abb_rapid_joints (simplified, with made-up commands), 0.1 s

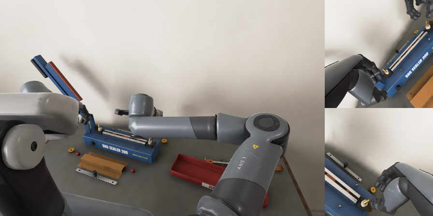R joints 94 52 -83 120 58 -82 98, 558 0 145, 5 0 -100, 100 -8 5, 26, tips 17 26 123, 25 68 124, 6 68 124, -13 40 67. L joints 11 77 6 134 72 -78 25, 506 290 174, 6 5 -100, -94 34 -3, 25, tips 17 -26 123, 25 -68 124, 6 -68 124, -13 -40 67. Torso joints 530. Camera -59 -194 673, 82 19 -55, 22 -98 -2
T_ROB_R: MoveAbsJ [93.6,51.9,-82.9,120.2,58.3,-82.1,97.8], v10, fine, tool0;
T_ROB_R: g_MoveTo 25.8;
T_ROB_R: Set_thumb [16.7,25.9,123.4];
T_ROB_R: Set_index [25.4,68.1,124.4];
T_ROB_R: Set_middle [5.6,68.3,124.1];
T_ROB_R: Set_ring [-13.1,40.4,66.7];
T_ROB_L: MoveAbsJ [11.3,77.2,6.3,133.7,72.2,-77.7,25.5], v10, fine, tool0;
T_ROB_L: g_MoveTo 25.4;
T_ROB_L: Set_thumb [16.9,-26.1,123.1];
T_ROB_L: Set_index [25.4,-68.0,124.2];
T_ROB_L: Set_middle [5.6,-68.0,124.2];
T_ROB_L: Set_ring [-13.1,-40.0,66.9];
Set_torso [530.0];

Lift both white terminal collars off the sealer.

T_ROB_R: MoveAbsJ [94.0,49.7,-83.4,121.3,58.4,-86.1,103.8], v150, fine, tool0;
T_ROB_R: g_MoveTo 26.3;
T_ROB_R: Set_thumb [16.6,25.7,123.4];
T_ROB_R: Set_index [25.5,67.7,124.4];
T_ROB_R: Set_middle [5.6,68.5,124.2];
T_ROB_R: Set_ring [-13.1,40.4,66.4];
T_ROB_L: MoveAbsJ [28.7,75.6,-12.2,127.0,66.5,-77.6,32.8], v800, fine, tool0;
T_ROB_L: g_MoveTo 26.1;
T_ROB_L: Set_thumb [17.0,-25.6,123.1];
T_ROB_L: Set_index [25.4,-68.3,124.2];
T_ROB_L: Set_middle [5.6,-68.3,124.0];
T_ROB_L: Set_ring [-13.1,-40.0,67.2];
Set_torso [528.2];
